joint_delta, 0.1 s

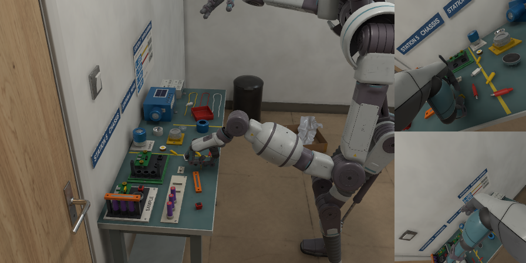R joints 105 36 -60 133 -126 100 -25, 603 26 1373, 46 73 -51, 70 -65 -30, 119, tips 21 -14 152, 30 130 154, 6 130 155. L joints 19 14 -1 115 4 -74 14, 644 277 817, 11 3 -99, -99 -13 -11, 8, tips 24 -38 133, 26 -79 135, 9 -55 93. Torso joints 518. Base. Camera 504 1614 1807, 10 -85 -52, -99 -11 -1

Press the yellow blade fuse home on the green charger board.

L508500450503385481499499t500500500i500500500m500500500 B500500500
